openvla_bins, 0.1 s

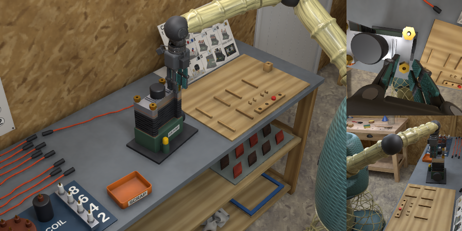R 16 -115 1698, 2 79 62, 74 -42 52, 34. Camera 1197, -1 -79 -62

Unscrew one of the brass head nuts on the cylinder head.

128 128 129 129 159 155 77
